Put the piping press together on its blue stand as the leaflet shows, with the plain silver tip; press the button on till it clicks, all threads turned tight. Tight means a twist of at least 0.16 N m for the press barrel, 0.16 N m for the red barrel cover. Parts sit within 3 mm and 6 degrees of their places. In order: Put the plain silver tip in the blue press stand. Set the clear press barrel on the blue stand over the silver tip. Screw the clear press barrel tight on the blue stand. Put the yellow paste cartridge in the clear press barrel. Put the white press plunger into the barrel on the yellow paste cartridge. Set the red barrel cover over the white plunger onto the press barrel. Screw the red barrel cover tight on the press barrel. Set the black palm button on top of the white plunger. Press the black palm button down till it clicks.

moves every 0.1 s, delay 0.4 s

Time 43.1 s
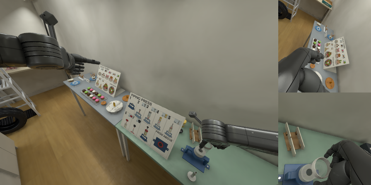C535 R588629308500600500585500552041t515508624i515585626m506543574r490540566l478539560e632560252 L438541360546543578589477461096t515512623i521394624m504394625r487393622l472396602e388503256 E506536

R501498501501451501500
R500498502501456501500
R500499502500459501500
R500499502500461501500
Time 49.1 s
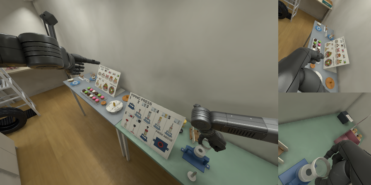C535 R588629308500600501596501472031t514516624i515579626m506544563r490542556l478542551e623560271 L438541360546543578589477461096t515512623i521394624m504394625r487393622l472396602e388503256 E506536

Rm500500506r500499506l501499505
R500499500500490500500m500500506
R500499500500476500500r500499505l500500503e506494492
R501499499500460500500r500500502l500500502
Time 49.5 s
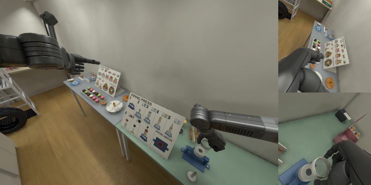C535 R587629308500600500596501471039t515510624i514585626m506543567r490541559l478540553e623560272 L438541360546543578589477461096t515512623i521394624m504394625r487393622l472396602e388503256 E506536

R501499499501449500500r500500502l500500502
R501500499501442500500e522494458
R500499499501441500500
R500499499500440500500l501499501
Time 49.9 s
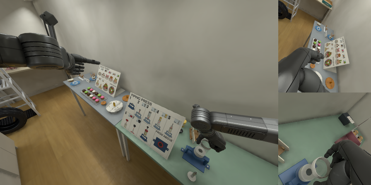C535 R587629308499600500599501490041t515508624i514586626m506543573r490540565l478540557e625558268 L438541360546543578589477461096t515512623i521394624m504394625r487393622l472396602e388503256 E506536

R500499500501441500500
R500499500501442500500
R500498500501445500500
R501499500501449500500
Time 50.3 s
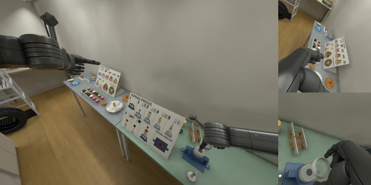C535 R588630308499600500580501560042t515508624i514586626m506543574r490540566l478540559e633558251 L438542360546543578589477461096t515512623i521394624m504394625r487393622l472396602e388503256 E506536

R501499501501454501500
R500499502501458501500
R500499503501460501500
R500499502501461500500
